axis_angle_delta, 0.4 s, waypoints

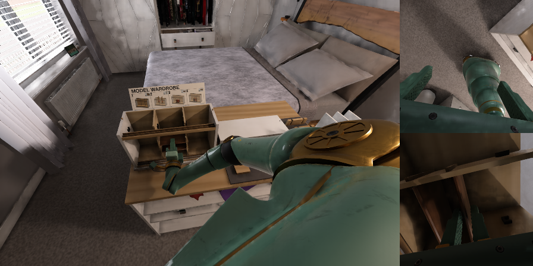R 539 -290 907, 81 -58 0, 0 0 100, 16. L 390 269 1133, 0 0 -100, 0 -100 0, 110. Base. Head -43 46. Camera 94 -55 1482, 51 -47 -72, -68 -73 0

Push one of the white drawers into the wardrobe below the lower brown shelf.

right position: -4.2 2.6 -0.1; rotation: 0.84 0.25 -0.48 0.4; gripper: 3.0
left position: 0.0 0.0 0.0
base: 0.0 0.0 0.0
head: 0.1 0.1
